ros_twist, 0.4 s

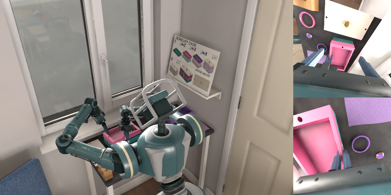R 440 -1 71, -1 1 -100, -100 -9 1, 8. L 482 144 193, 2 -24 -97, 100 8 0, 110. Base. Camera -839 611 1240, 73 -44 -52, -53 -85 -2

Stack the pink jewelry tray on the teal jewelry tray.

right_twist: {linear: {x: -0.001, y: -0.003, z: -0.006}, angular: {x: -0.01, y: -0.01, z: 0.00}}
right_gripper: {position: 0.000}
left_twist: {linear: {x: 0.000, y: 0.000, z: 0.000}, angular: {x: 0.00, y: 0.00, z: 0.00}}
left_gripper: {position: 0.110}
cmd_vel: {linear: {x: 0.000, y: 0.000}, angular: {z: 0.000}}
